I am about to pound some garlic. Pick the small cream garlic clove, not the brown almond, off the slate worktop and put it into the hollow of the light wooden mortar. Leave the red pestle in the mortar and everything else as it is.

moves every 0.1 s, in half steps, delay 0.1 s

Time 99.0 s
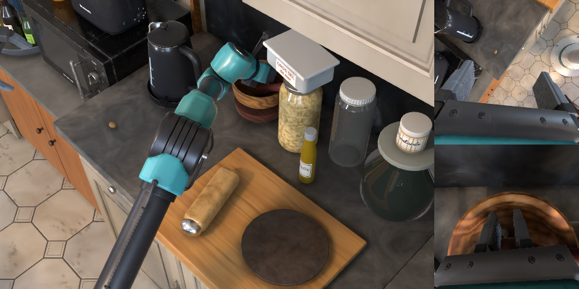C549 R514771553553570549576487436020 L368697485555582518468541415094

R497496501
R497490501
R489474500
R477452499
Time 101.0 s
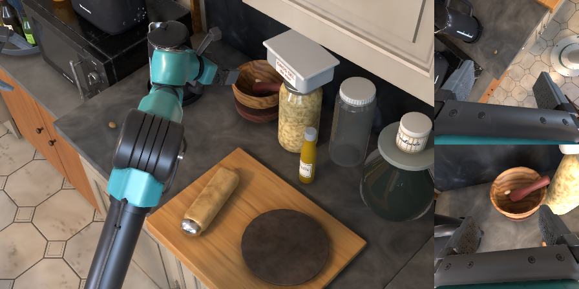C549 R482741529560556557569500427093 L368697485555582518468541415094

hold
hold
hold
hold
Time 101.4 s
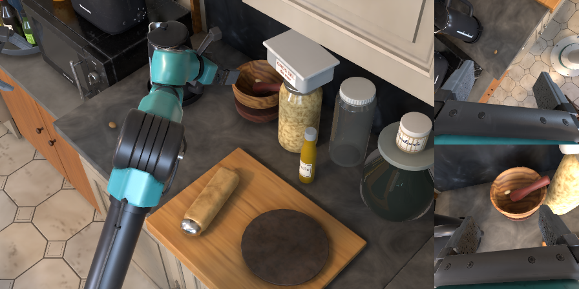C549 R482741529560556557569500427093 L368697485555582518468541415094

hold
hold
hold
hold
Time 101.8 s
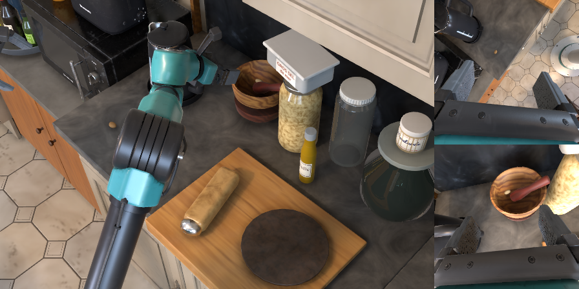C549 R482741529560556557569500427093 L368697485555582518468541415094

done
